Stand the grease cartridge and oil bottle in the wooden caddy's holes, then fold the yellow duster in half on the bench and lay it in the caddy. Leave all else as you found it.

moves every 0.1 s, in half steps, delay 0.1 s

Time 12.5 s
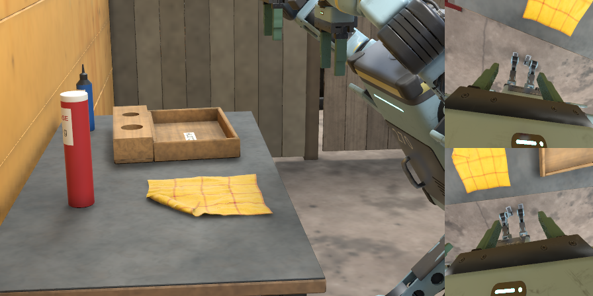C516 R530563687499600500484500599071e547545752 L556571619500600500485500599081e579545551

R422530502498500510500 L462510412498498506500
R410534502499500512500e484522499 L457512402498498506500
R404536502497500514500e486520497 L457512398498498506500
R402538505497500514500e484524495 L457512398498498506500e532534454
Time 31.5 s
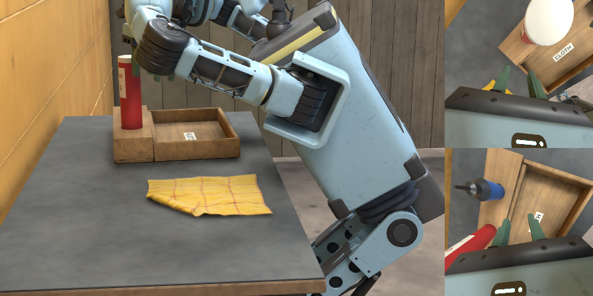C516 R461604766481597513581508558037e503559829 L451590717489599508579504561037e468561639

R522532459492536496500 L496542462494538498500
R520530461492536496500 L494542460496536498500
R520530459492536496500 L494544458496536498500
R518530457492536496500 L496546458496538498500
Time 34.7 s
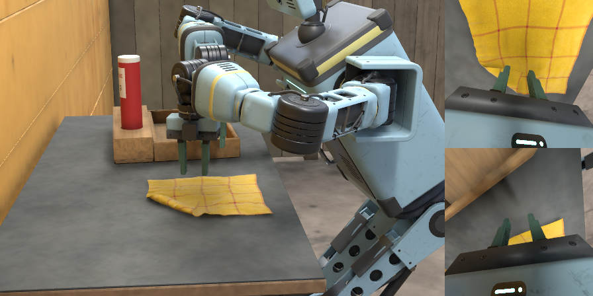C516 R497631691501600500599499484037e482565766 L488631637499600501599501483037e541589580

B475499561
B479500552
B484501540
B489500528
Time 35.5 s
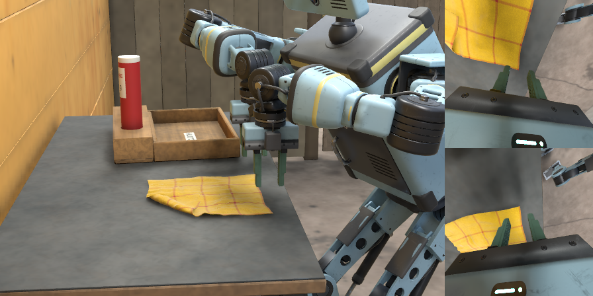C516 R520631674500600500600500508037e487565743 L523631618499600500600501507037e588589576

hold
hold
R500512498 L498512500
R498528494500502502500 L496528500500502502500
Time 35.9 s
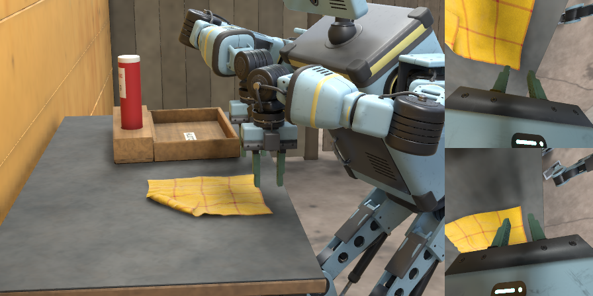C516 R519631673500600500600500508037e487565743 L523631618499600500600501507037e588589576

R498544490500502504500 L494546498500502504500
R497552488500502506500 L494552498498502506500
R498546490500502504500 L496546498
R498534496 L498534500
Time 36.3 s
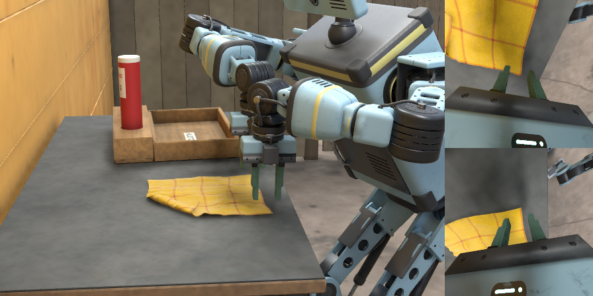C516 R519640672498600500600502506037e487569739 L522640618497600500600503506037e589593575

R500526500 L498524500
R500522500500500500487 L498520500500500500488
R494512500 L494512500
R488506499500498500479 L490504498500500500482
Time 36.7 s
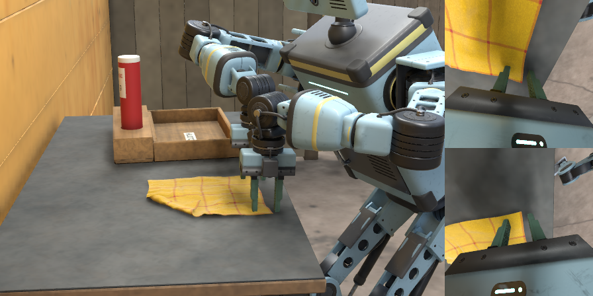C516 R519646671497600500600503506033e486572738 L521646618496600500600504506030e589596576

R488506499 L486504499
R492508500500498498493 L488504499500498500493
R488508499500498500494 L486506499500498500494
R490508500 L486506499500498500500
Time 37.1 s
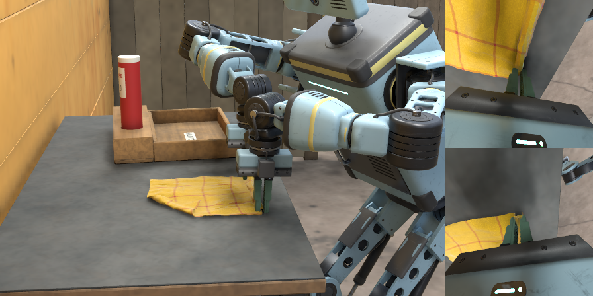C516 R516646671496600500600504507004e486572739 L519645618496600500600504506005e587596576

hold
R492508498500500500495 L492506496500498500500
hold
hold
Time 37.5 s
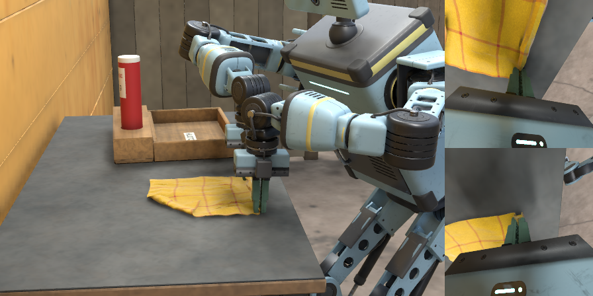C516 R515646671497600500600503508003e486573739 L518645618496600500600504507004e586596577

hold
R490494500 L494494498
R486478499500500498500 L490476498500500500500
R484450499e503474514 L486448499500500498500e488470505
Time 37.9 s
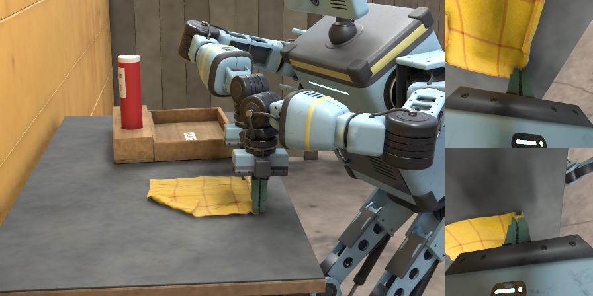C516 R514645671497600500600503508002e486572739 L517644618496600500600504508003e585596577

R482424499500500496500e505462516 L484424501e478458507
R476410497 L478410499500500496500e473456513
R468408497502498496500 L470408497e465454520
R458408496 L462408498
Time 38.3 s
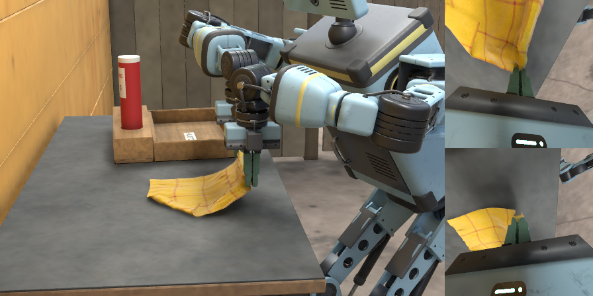C516 R510628670499600500600501508002e487566743 L513628618499600500600501508003e581588579

R454410496e504484506 L456412498500500498500e461446528
R450416496e510474508 L450416498e460436536
R444416497 L446416497e464426542
R444418497 L444418497e462432548
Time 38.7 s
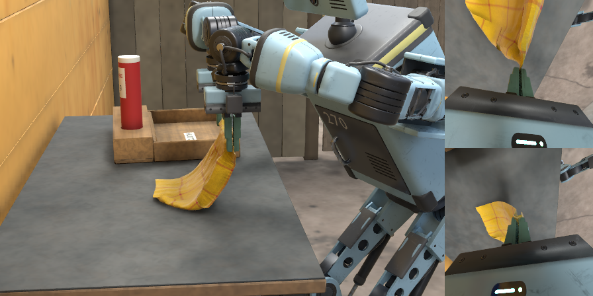C516 R499609669501600501600499509002e488560745 L503609617500600500600500508003e573576585

R446420497 L444420497e462436554
R446424497 L446424497500500500500e461442560
R450432496 L452430496
R464450498 L464450498
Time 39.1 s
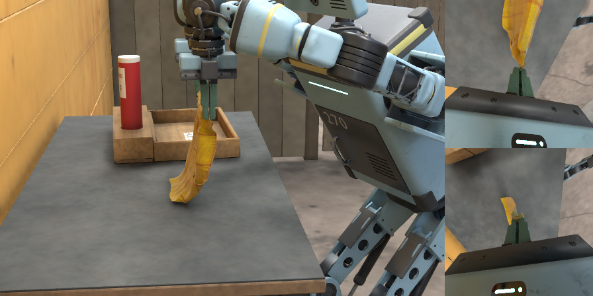C516 R489594668501600500600499509002e492554744 L492594616500600500600500508003e564562597

R480470497 L478470497
R490486498 L490486496
hold
hold
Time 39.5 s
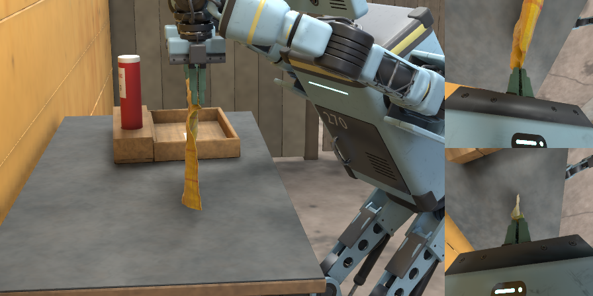C516 R483586668501600500600499509002e494552741 L487586616500600500600500508003e559558604

R500500500
hold
hold
L498500500
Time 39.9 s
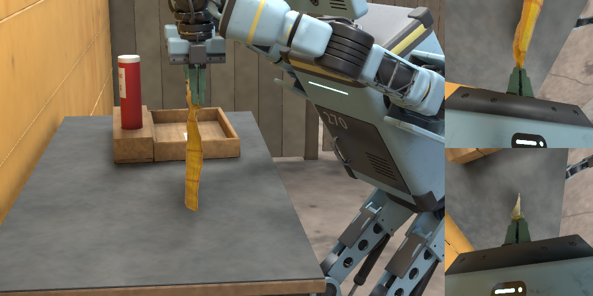C516 R483586668501600500600499509002e494552741 L487586616500600499600500508003e559559604

L496502498
hold
hold
hold
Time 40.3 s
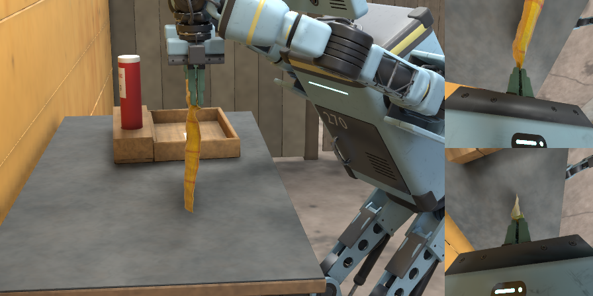C516 R483586668501600500600499509002e494552741 L486586616500600499600500508003e558559605

hold
hold
hold
hold
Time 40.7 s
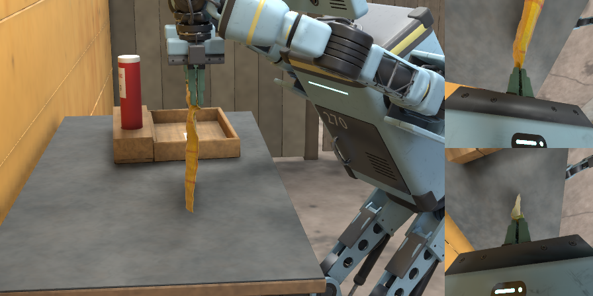C516 R483586668501600500600499509002e494552741 L486586616500600499600501508003e558559605

hold
hold
hold
hold
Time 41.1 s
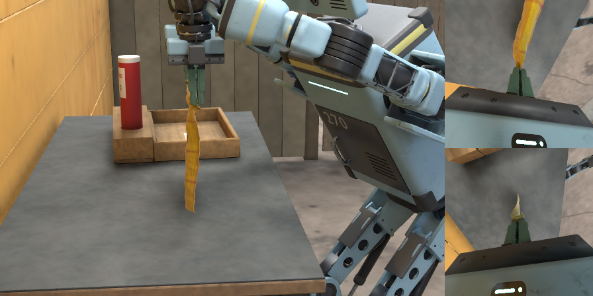C516 R483586668501600500600499509002e494552741 L486586616500600499600501508003e558559605

hold
hold
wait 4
R508506500 L510506502
R520512501 L520512503
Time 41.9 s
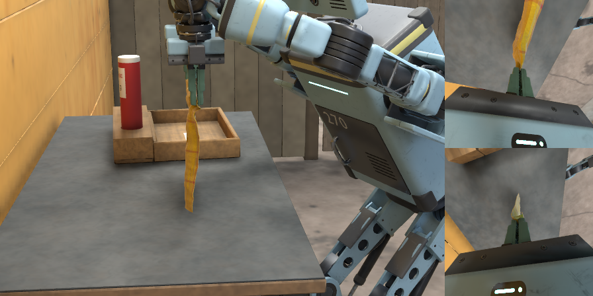C516 R483586668500600500600499509002e494552741 L487586616500600499600501508003e558559605

R536522502 L536522502
R548532504 L548530504
R554538505 L554538503
R556540505 L554540505e548516454
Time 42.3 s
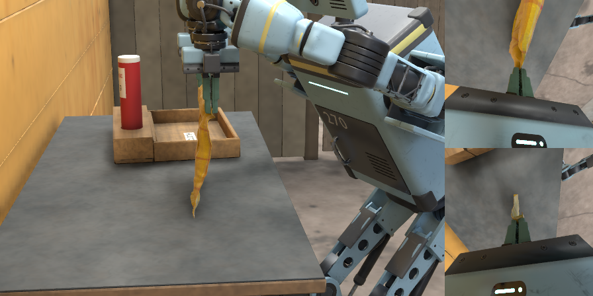C516 R492592669500600500600500509002e493552744 L495591617499600499600501508003e565561597

R556544505 L556544505e548514458
R556546505 L558546505
R558548505 L558548503
R558550505 L558548503
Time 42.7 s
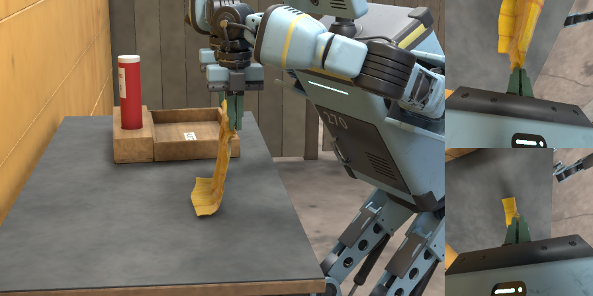C516 R504601670500600500600500509002e491554745 L507601618499600499600501508003e575565587

R554548503 L554548505
R550544504e502504490 L550544506
R538532504 L536532502
R524518503 L524518501
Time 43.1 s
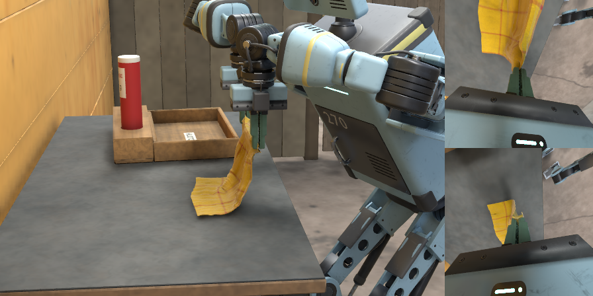C516 R515611671500600501600500509002e490556744 L519611618499600500600501508003e584571580

R510508502 L512508501
hold
hold
hold
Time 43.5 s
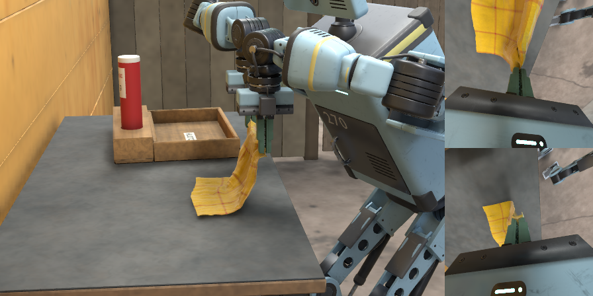C516 R517613671500600501600500509002e491556743 L521613619500600500600500508003e587572579

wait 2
R492508498 L490508498
R482518497500502500500 L478518497500502500500
R464532494500504500500 L460532494e478508507
R449544490500504500500 L443544489500504500500e465510514
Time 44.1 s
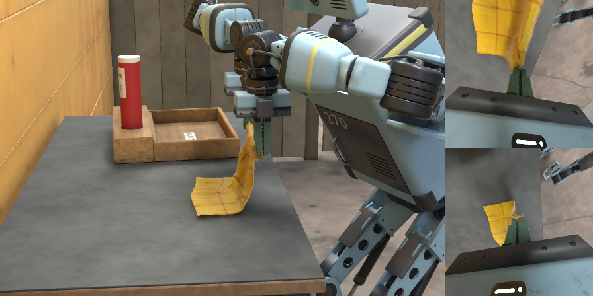C516 R516615671500600501600500508002e490557743 L519615618500600500600500507003e585573579

R441554489500506500500 L431556487500506500500
R437560489498506500500 L427562489500506500500
R436564491 L430562491
R436564493 L434564495
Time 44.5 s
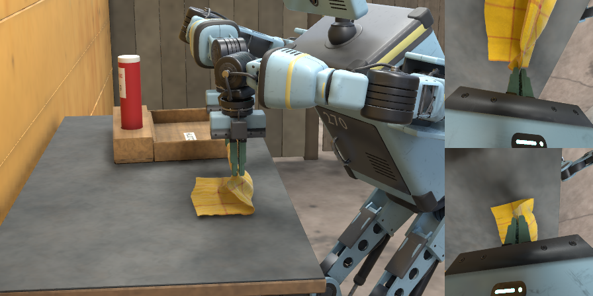C516 R504626669501600501600499504002e487565744 L505626616500600500600500504003e575577583

R446558497 L444560497
R456550498 L456550498
R470538499 L472536499e483512513
R484524499 L482526499
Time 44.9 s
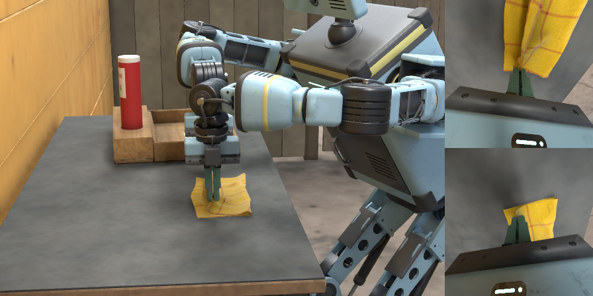C516 R492638667501600500600499504002e484573744 L493638615500600500600500503003e566584588

R492514500 L492514498
R496508500502500500532 L496508500500500502532
R498502500 L498502500
L500500500500500500500
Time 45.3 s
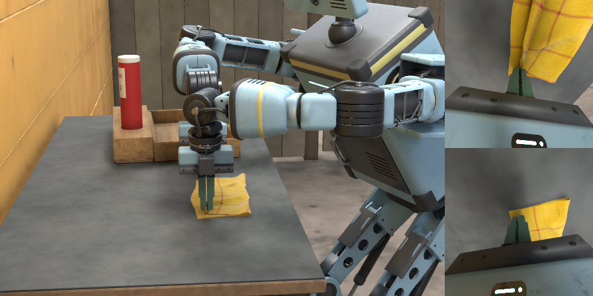C516 R489642667500600500600500504003e484576743 L490642615500600500600500503003e564585590

hold
R500498500500500500505 L500498500500500500505
R500490500 L500490500
R502478500 L502478500
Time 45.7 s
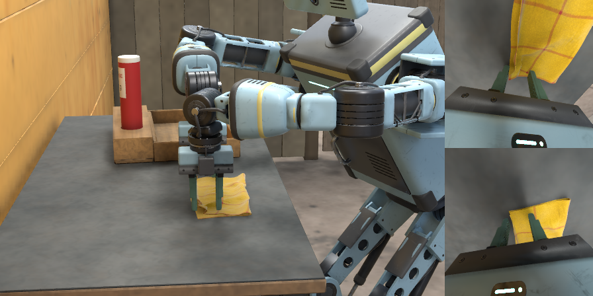C516 R489642667501600501600499504039e484576743 L490642615499600500600501503040e564585590

R510464502 L510464502
R522456503e506470508 L522456503
R544462506e508466506 L544462504
R567478511500500500500 L566476505
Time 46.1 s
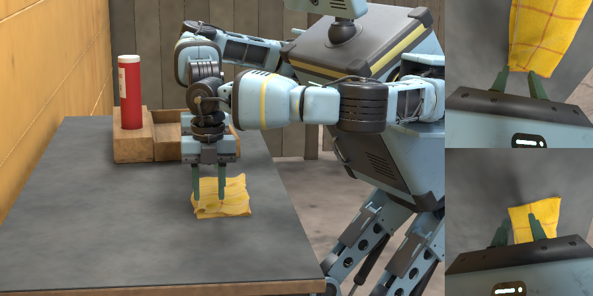C516 R491635668501600501600499504040e484571744 L492635615499600500600501503040e566582588

R575488513 L574486507e555486467
R569492513 L568494507
R549496510 L548496506
R530498507 L530498503
